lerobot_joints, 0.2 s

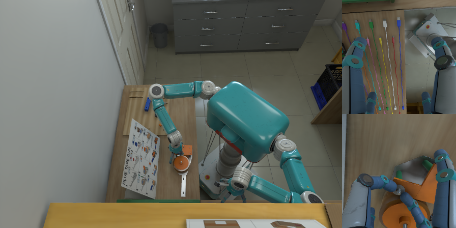R joints 89 57 -93 118 89 -70 -32, 391 -191 63, -1 0 -100, -34 94 0, 13, tips 0 -14 111, 76 0 122, 0 12 111, -77 0 122. L joints 100 70 -65 112 -65 101 -23, 390 234 305, 0 0 -100, 0 -100 0, 126, tips 0 73 123, 73 0 123, 0 -73 123, -73 0 123. Torso joints 405. Camera 773 310 1476, -33 -44 -83, -75 66 -5
{"right_j1.pos": 89.1, "right_j2.pos": 57.0, "right_j3.pos": -93.4, "right_j4.pos": 117.9, "right_j5.pos": 89.3, "right_j6.pos": -69.9, "right_j7.pos": -31.8, "right_grip.pos": 11, "right_thumb_x.pos": 0.0, "right_thumb_y.pos": -14.4, "right_thumb_z.pos": 111.0, "right_index_x.pos": 76.4, "right_index_y.pos": 0.0, "right_index_z.pos": 121.6, "right_middle_x.pos": 0.0, "right_middle_y.pos": 12.4, "right_middle_z.pos": 111.1, "right_ring_x.pos": -76.9, "right_ring_y.pos": 0.0, "right_ring_z.pos": 121.8, "left_j1.pos": 100.0, "left_j2.pos": 70.0, "left_j3.pos": -65.0, "left_j4.pos": 111.9, "left_j5.pos": -65.1, "left_j6.pos": 100.7, "left_j7.pos": -22.5, "left_grip.pos": 100, "left_thumb_x.pos": 0.0, "left_thumb_y.pos": 72.7, "left_thumb_z.pos": 123.1, "left_index_x.pos": 72.8, "left_index_y.pos": 0.0, "left_index_z.pos": 123.1, "left_middle_x.pos": 0.0, "left_middle_y.pos": -72.8, "left_middle_z.pos": 123.1, "left_ring_x.pos": -72.8, "left_ring_y.pos": 0.0, "left_ring_z.pos": 123.1, "t1.pos": 405.4}

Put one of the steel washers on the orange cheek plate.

{"right_j1.pos": 89.0, "right_j2.pos": 56.7, "right_j3.pos": -93.5, "right_j4.pos": 117.7, "right_j5.pos": 89.1, "right_j6.pos": -69.8, "right_j7.pos": -31.7, "right_grip.pos": 0, "right_thumb_x.pos": 0.0, "right_thumb_y.pos": -6.6, "right_thumb_z.pos": 105.9, "right_index_x.pos": 76.0, "right_index_y.pos": 0.0, "right_index_z.pos": 121.8, "right_middle_x.pos": 0.0, "right_middle_y.pos": 1.5, "right_middle_z.pos": 103.5, "right_ring_x.pos": -77.3, "right_ring_y.pos": 0.0, "right_ring_z.pos": 121.6, "left_j1.pos": 100.0, "left_j2.pos": 70.0, "left_j3.pos": -65.0, "left_j4.pos": 111.9, "left_j5.pos": -65.1, "left_j6.pos": 100.8, "left_j7.pos": -22.6, "left_grip.pos": 100, "left_thumb_x.pos": 0.0, "left_thumb_y.pos": 72.7, "left_thumb_z.pos": 123.1, "left_index_x.pos": 72.8, "left_index_y.pos": 0.0, "left_index_z.pos": 123.1, "left_middle_x.pos": 0.0, "left_middle_y.pos": -72.8, "left_middle_z.pos": 123.1, "left_ring_x.pos": -72.8, "left_ring_y.pos": 0.0, "left_ring_z.pos": 123.1, "t1.pos": 405.3}
